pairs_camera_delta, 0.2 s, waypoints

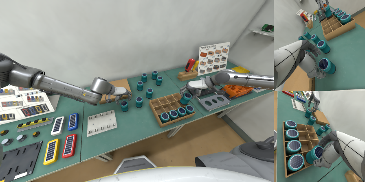R 358 36 647, 0 67 74, -89 -34 30, 49, tips 13 17 134, 26 82 136, 7 83 135, -11 46 60. L -95 74 664, 0 67 74, -84 41 -36, 67, tips 12 -9 134, 25 -92 136, 7 -93 136, -11 -44 71. Base. Camera 651, 0 -67 -74

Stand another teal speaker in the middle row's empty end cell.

R: position x=-2 y=+1 z=+0 grip=-15 thumb thumb_x=+1 thumb_y=+18 thumb_z=-2 index index_x=-1 index_y=-9 index_z=-1 middle middle_x=+0 middle_y=-9 middle_z=-2 ring ring_x=+0 ring_y=+0 ring_z=+0 | L: position x=+1 y=+5 z=+5 rotation rx=+0.0 ry=+0.1 rz=+0.0 grip=-1 thumb thumb_x=+0 thumb_y=+0 thumb_z=+0 index index_x=+0 index_y=+1 index_z=+0 middle middle_x=+0 middle_y=+1 middle_z=+0 ring ring_x=+0 ring_y=+0 ring_z=+0 | base forward=+0 left=+0 turn_left=+0.0
